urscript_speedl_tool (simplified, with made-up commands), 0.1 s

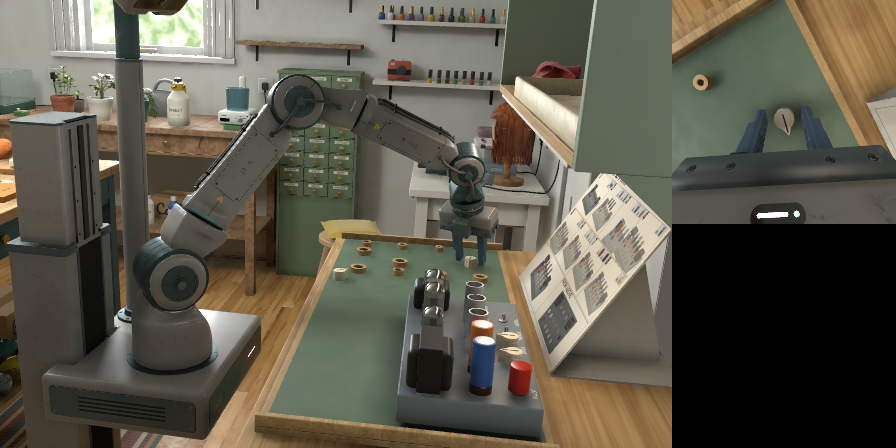R 303 466 1406, 19 94 29, 84 0 -54, 40. Base. Camera 496, 1 28 96, 100 -4 0

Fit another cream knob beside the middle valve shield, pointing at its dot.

speedl(in_tool([-0.002, -0.001, 0.005, 0.00, 0.00, 0.00]), a=5)
rq_move(255)
set_base([0.000, 0.000, 0.00])
